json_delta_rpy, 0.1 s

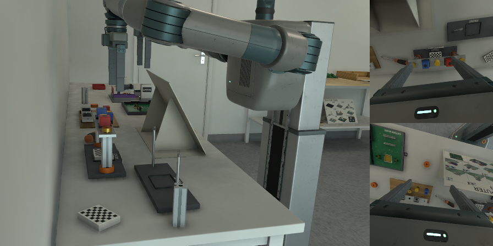R 357 -483 284, 0 0 -100, 0 100 0, 128. L 553 -51 255, 0 0 -100, 0 100 0, 128. Base. Camera 761 1133 427, -35 -91 -24, -94 34 5

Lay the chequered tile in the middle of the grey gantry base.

{"right": {"position": {"x": 0.3, "y": -0.1, "z": -0.2}, "grip": 0.69}, "left": {"position": {"x": 0.4, "y": 0.0, "z": 0.0}, "grip": 0.81}}
